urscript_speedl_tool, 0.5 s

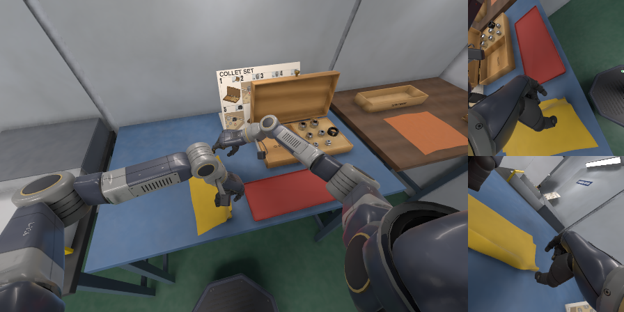R -52 570 496, -38 91 16, -92 -37 -8, 33, tips 15 14 124, 16 80 125, 6 44 74, -10 40 66, -21 39 59. L -23 569 276, -24 96 -14, -87 -28 -41, 34, tips 15 -13 124, 15 -81 126, 7 -44 75, -10 -40 66, -21 -39 59. Base. Head -14 50. Camera 645, 0 77 64, 100 0 0

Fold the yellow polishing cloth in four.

speedl(in_tool([0.040, -0.014, -0.022, 0.04, 0.15, 0.65]), a=5) # right
rq_move(166) # right
set_thumb([0.000, 0.000, 0.000]) # right
set_index([0.000, 0.000, 0.000]) # right
set_middle([0.000, 0.000, 0.000]) # right
set_ring([0.000, 0.000, 0.000]) # right
set_little([0.000, 0.000, 0.000]) # right
speedl(in_tool([-0.060, 0.068, 0.011, 0.27, 0.28, -0.60]), a=5) # left
rq_move(165) # left
set_thumb([0.000, 0.000, 0.000]) # left
set_index([0.000, 0.000, 0.000]) # left
set_middle([0.000, 0.000, 0.000]) # left
set_ring([0.000, 0.000, 0.000]) # left
set_little([0.000, 0.000, 0.000]) # left
set_base([0.000, 0.000, 0.000])
set_head([0.00, 0.00])
